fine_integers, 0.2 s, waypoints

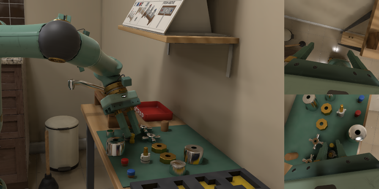R 550 -329 34, 26 -52 -82, -90 -44 0, 28. L 473 308 119, 34 0 -94, 0 -100 0, 110. Base. Camera 298 -1183 385, 30 92 -25, 95 -30 4
55006,-32939,3450,23156,-14379,7343,2770,47350,30848,11918,30907,-54,5435,11000,0,0,0

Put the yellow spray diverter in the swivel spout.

55001,-32947,3440,23156,-14390,7344,0,47326,30837,11967,30909,-56,5450,11000,1,18,0
